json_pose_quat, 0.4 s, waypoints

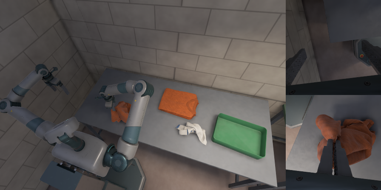R 453 52 235, 0 0 -100, 94 34 0, 5. L 422 512 369, 0 0 -100, 0 -100 0, 128. Base. Camera -42 -505 1342, 52 27 -81, 33 -94 -10
{"right": {"position": [0.453, 0.052, 0.235], "rotation": [0.001, -0.574, -0.819, -0.001], "gripper": 0.005}, "left": {"position": [0.422, 0.512, 0.369], "rotation": [0.001, 1.000, 0.000, -0.001], "gripper": 0.128}, "base": [0.000, 0.000, 0.000]}

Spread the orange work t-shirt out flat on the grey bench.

{"right": {"position": [0.453, 0.053, 0.284], "gripper": 0.000}, "left": {"position": [0.421, 0.512, 0.418], "rotation": [0.000, 1.000, 0.000, -0.001]}}
